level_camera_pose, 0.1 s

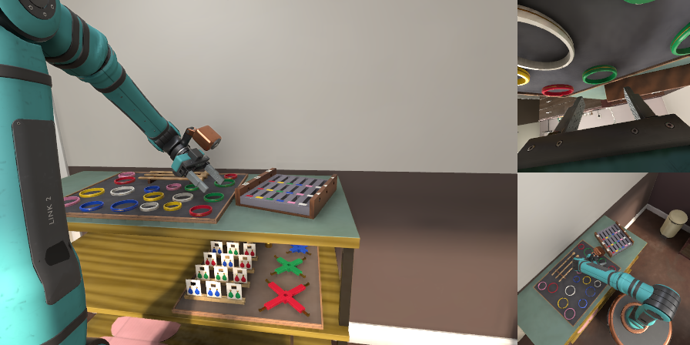R -148 258 818, 70 61 -37, 46 0 89, 71. Camera 314, -1 27 96, 100 3 0
R463564455570561463546500589071

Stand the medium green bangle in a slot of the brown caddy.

R463565455
